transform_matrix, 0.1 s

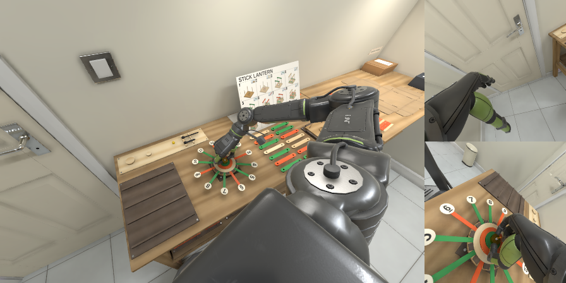R 346 -354 33, 0 0 -100, 17 99 0, 10, tips 17 29 106, 18 64 108, 6 44 66, -10 40 59, -21 40 53. L 324 493 344, 0 0 -100, -100 0 0, 96, tips 15 12 123, 21 -106 124, 4 -106 125, -13 -107 122, -28 -104 102. Base. Head -41 48. Camera 80 -51 607, 50 -44 -74, -66 -75 0
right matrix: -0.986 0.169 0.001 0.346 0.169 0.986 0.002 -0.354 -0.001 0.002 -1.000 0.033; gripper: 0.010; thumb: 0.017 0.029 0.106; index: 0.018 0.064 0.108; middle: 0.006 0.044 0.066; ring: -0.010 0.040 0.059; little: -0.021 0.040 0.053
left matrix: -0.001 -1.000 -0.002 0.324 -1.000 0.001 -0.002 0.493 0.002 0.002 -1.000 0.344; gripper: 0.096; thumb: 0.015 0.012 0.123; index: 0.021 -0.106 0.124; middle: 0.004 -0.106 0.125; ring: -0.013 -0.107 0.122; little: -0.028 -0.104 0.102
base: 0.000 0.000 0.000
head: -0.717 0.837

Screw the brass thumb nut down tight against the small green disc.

right matrix: -0.846 0.534 0.001 0.344 0.534 0.846 0.001 -0.356 -0.001 0.002 -1.000 0.032; gripper: 0.000; thumb: 0.018 0.034 0.104; index: 0.019 0.056 0.105; middle: 0.006 0.044 0.064; ring: -0.010 0.041 0.057; little: -0.021 0.041 0.052
